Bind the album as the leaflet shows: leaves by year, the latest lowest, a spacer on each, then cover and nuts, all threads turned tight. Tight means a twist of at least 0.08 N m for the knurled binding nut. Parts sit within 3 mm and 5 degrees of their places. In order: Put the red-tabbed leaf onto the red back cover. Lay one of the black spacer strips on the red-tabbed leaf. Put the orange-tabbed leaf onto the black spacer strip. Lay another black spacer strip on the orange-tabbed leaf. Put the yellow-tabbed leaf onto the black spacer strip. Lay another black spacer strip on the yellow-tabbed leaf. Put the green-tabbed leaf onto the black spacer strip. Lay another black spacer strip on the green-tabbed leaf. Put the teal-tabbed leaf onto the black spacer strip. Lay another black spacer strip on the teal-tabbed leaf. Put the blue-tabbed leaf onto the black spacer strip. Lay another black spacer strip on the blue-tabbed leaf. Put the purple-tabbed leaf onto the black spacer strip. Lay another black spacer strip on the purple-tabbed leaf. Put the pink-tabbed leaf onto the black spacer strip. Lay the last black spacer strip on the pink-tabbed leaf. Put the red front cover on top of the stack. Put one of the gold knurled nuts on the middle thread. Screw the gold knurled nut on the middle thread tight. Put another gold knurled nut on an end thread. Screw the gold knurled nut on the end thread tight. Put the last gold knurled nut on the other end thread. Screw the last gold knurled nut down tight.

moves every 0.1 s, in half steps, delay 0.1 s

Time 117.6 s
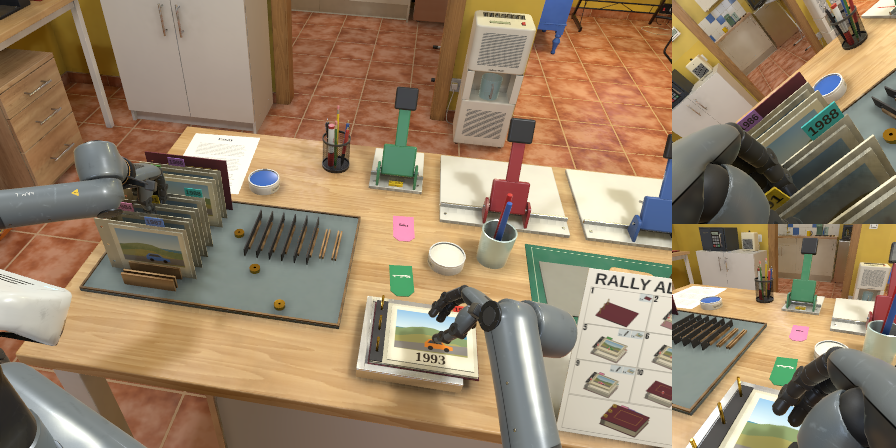C541 R553683395444582509515500599036t516521623i526573625m506574625r487540567e558659280 L405678468501600507486507401013t516468623i525438625m506439624r487460566e336625378

Lt500496500i500505500m500505500
Li500505500
Lt500497500i499506500m500505500
Lt500497501i500501500m500499500
Lt500497501m500499500
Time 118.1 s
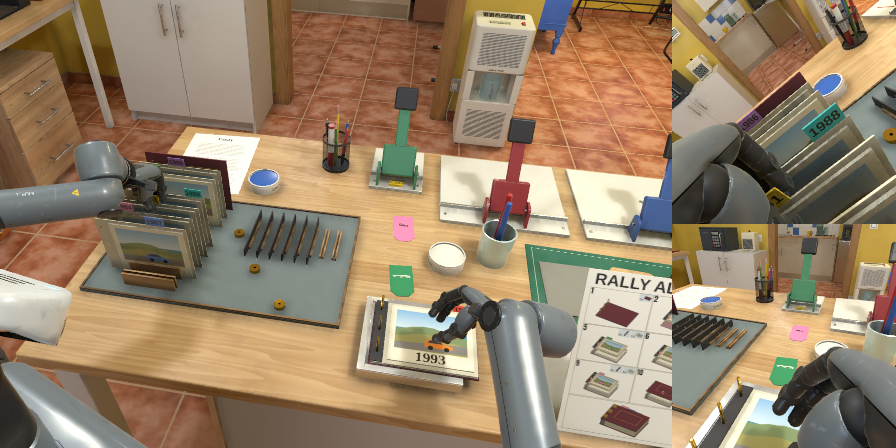C541 R553683396444582509515500599036t516521623i526573625m506574625r487540567e558659280 L405678468501600507486507401004t517464623i524443625m506443625r487460566e336625378

Lt500496500
Lt500498499i500503499m500501499
Rt500503500i500496499m500496499 Lt502487495i499509497m500507497r500500499
R502494501502500505500t500508500i499494499m500491499 L500496500t503476489i499515494m500512494r500500497
R504488502503502511500t500511500i500495500m500489500 L502488501t505469484i498518492m500515492
R509480505506502519500t500504500i500497500m500495500 L504470500501500498500r500500497
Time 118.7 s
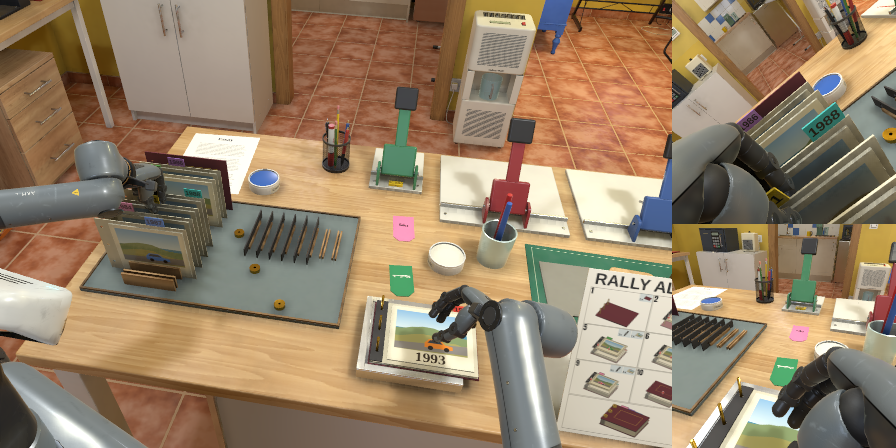C541 R553683396442581509515500599029t516524623i526569624m506569624r487540567e558659280 L405678468501600506486506401000t517460623i524444625m506444624r487460565e336625378

R512472504509502527500t500503500i500496500m500496500 L508452497r500500497
R514468503511502531500t500502500i500496500 L513430497t505471485r500500497
R515470501512502533500i500496500 L521416498i499518492r500500497
R513470500512502533500t501503499i500499500m500498499e495512506 L539416495499500497500
R514470498510502532500t501510497i500496499m500495498r500500498 L557426489500502496500r500499497
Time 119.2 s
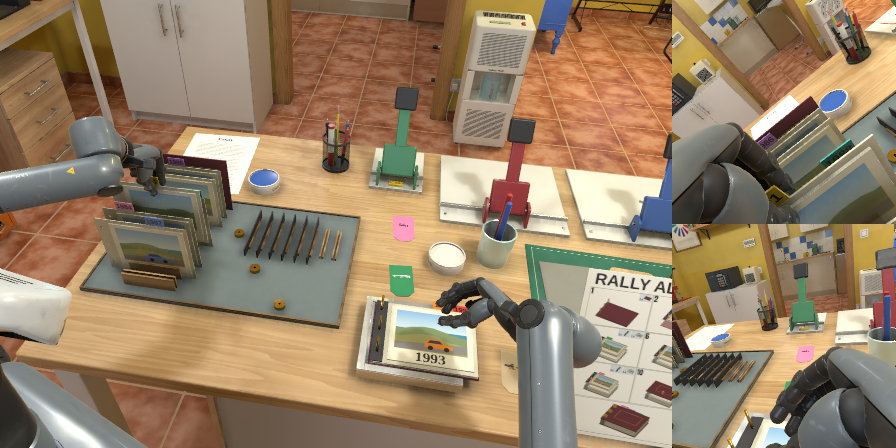C541 R556675397425564517518495598015t516531624i525563624m506562625r487540567e557663282 L408663468502600507486507401000t516459623i524444625m506444624r487460560e337623378

R514472498510500532500t500501500i500499500m500499500r500501500 L578450484501506489500
R515474497511500535500t500505499i500497499m500498499r500500499 L593476480501508485500
R518474496511500535500t501510497i500495498m500496498r500500497 L600494477502508483500r500499499
R519474494510500532500t500496501i500501501m500503501r500500501 L601502471503508481500
R520476492510498532500m500504502 L597506464504508479500
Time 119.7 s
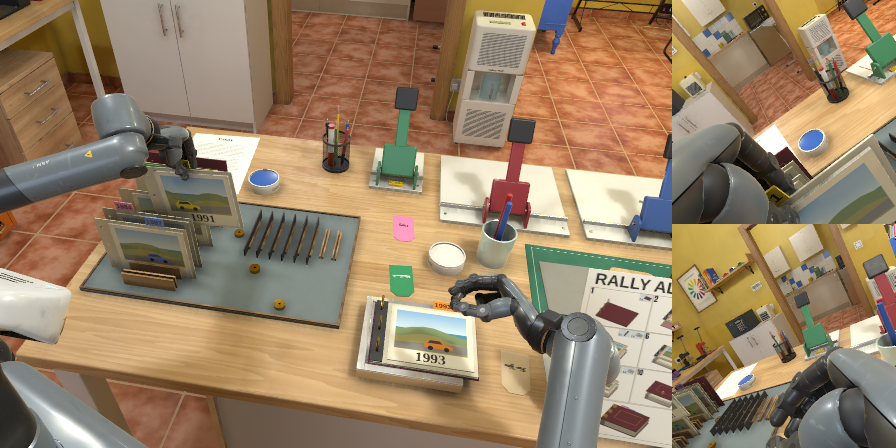C541 R559667396409535523521491597002t517539621i525559623m506558623r487540565e555667285 L429652463513599507483509402000t516459623i524444625m506444624r487458557e345631388

R520478492512498533500 L594506461506510476500
R522478491512498533500i500501500 L591504454507510474500
R528480490512496533500 L589506449506510471500
R531482487512496533500 L586504445506510471500e520536510
R533484488512496533500 L586504443506512471500e524540510
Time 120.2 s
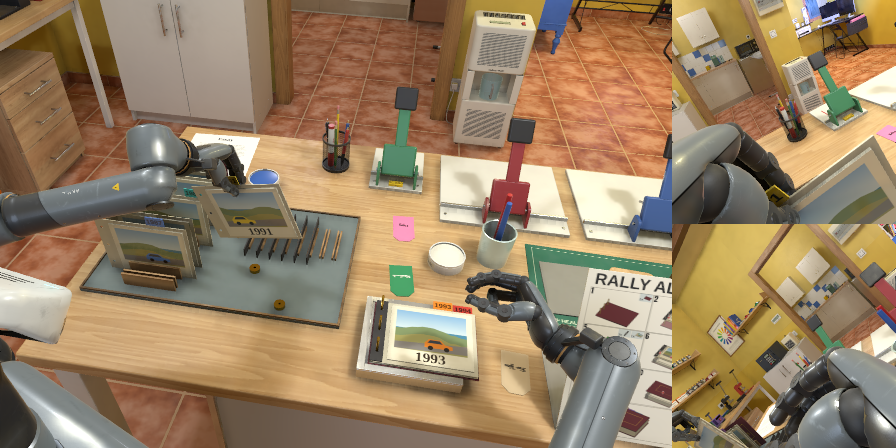C541 R565659394403503523522487597013t517532623i525562625m506561625r487540567e552671290 L456654452535593509477518404000t516459623i524444625m506444624r487458557e352641394

R530484486510494532500 L585502440507512470500e527548509
R522484489510494528500 L582502436507510470500e529552508
R508486493508496520500 L580498436506508471500e540554509
R495488497504498513500 L579494435503508472500e547554509
L576490431500506473500e556552509
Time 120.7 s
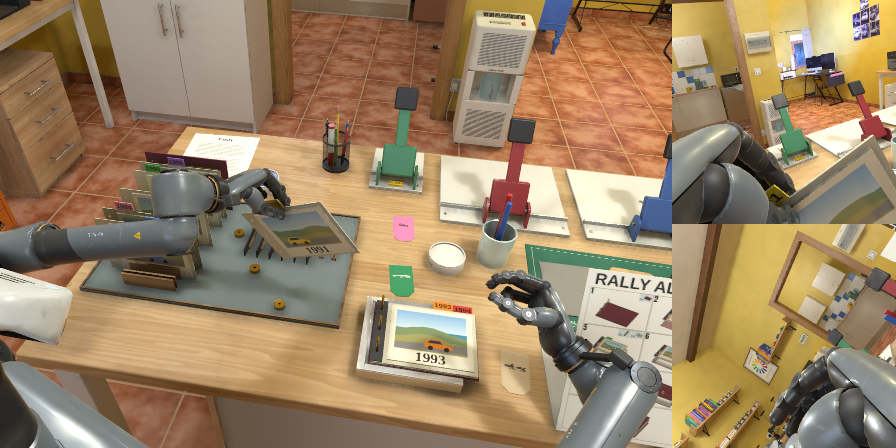C541 R572654391405476518522484596013t517532623i525562625m506561625r487540567e550673295 L479654436559580510475530408000t516459623i524444625m506444624r487458557e360654397

L573486427498502477500e565546509
L571480427497498480500e573538511
L568474425493496483500e582528511
L564468423491494486500e593516512
L563466422490494488500e599506508
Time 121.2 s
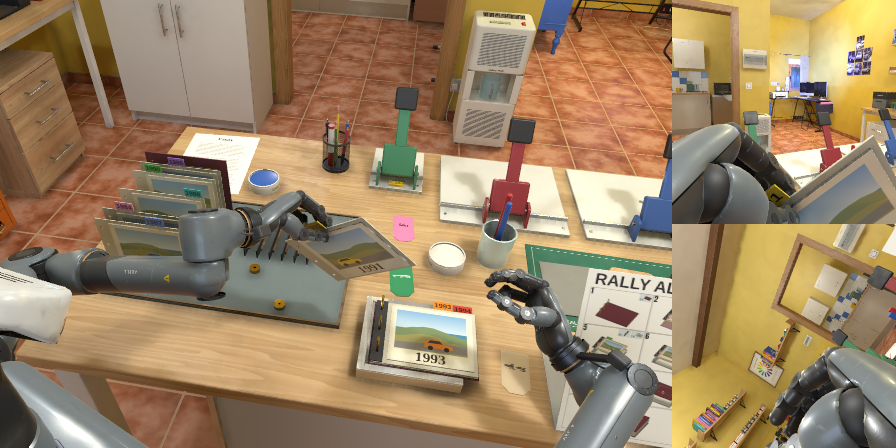C541 R571653391405473517522484596013t517532623i525562625m506561625r487540567e550673294 L500650417574567508481532407000t516459623i524444625m506444624r487458557e379665399

L566474428489494490500e599500504
L566482437490494493500e598494498
L552492459
L536498478496500498500
L517500493498500499500
